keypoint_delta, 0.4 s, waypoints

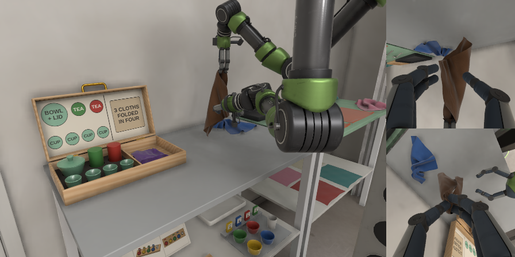R 129 103 1101, 0 100 0, 11 0 -99, 0, tips 0 -7 145, 12 4 147, -12 4 147. L 135 265 980, -9 48 87, -99 -9 -5, 45, tips 0 32 145, 12 -30 146, -12 -30 147. Base. Camera 1290, 0 32 95, 100 1 0

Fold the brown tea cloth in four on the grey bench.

R500499500501500499498500499t500524487i500482490m500481490 L516516505491472510500459520t500500500i500500500m500500500 B500500500
